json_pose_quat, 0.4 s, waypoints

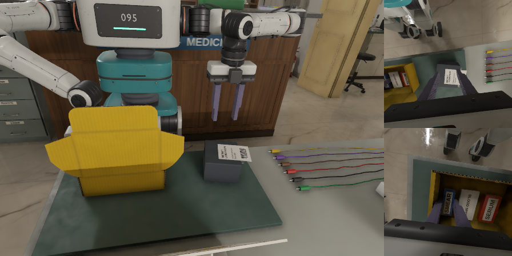R 424 -83 831, 0 0 -100, -7 100 0, 33. L 344 292 989, 0 0 -100, -7 100 0, 54. Base. Camera 957 102 1329, -84 12 -53, 11 99 5
{"right": {"position": [0.424, -0.083, 0.831], "rotation": [0.001, -0.037, 0.999, -0.002], "gripper": 0.033}, "left": {"position": [0.344, 0.292, 0.989], "rotation": [0.001, -0.036, 0.999, 0.000], "gripper": 0.054}, "base": [0.000, 0.000, 0.000]}

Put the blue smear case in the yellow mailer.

{"right": {"position": [0.424, -0.083, 0.830], "rotation": [0.001, -0.036, 0.999, -0.003], "gripper": 0.048}, "left": {"position": [0.345, 0.292, 0.989]}}
